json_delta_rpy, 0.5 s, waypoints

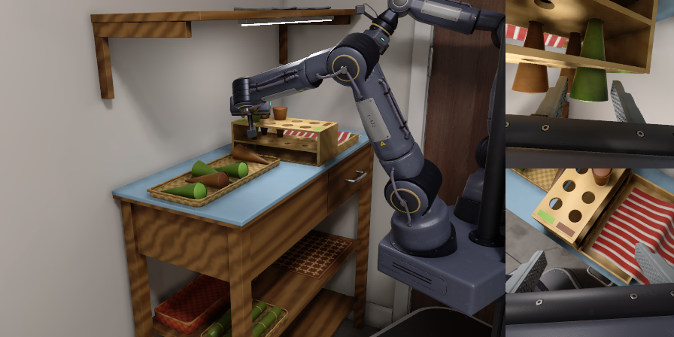R 413 42 251, 29 51 -81, 87 -49 0, 110. L 577 292 125, 69 -60 -42, 65 76 -1, 53. Base. Camera -595 1133 412, 78 -55 -30, -59 -81 -2

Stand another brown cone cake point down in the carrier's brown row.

{"right": {"position": {"x": -0.2, "y": 0.2, "z": 0.3}, "rotation": {"roll": 0.1, "pitch": 0.2, "yaw": -0.7}}, "left": {"position": {"x": -61.5, "y": 60.9, "z": 44.2}, "rotation": {"roll": 1.9, "pitch": 6.7, "yaw": 9.8}}, "base": {"forward": 0.0, "left": -0.1, "turn_left": 0.0}}
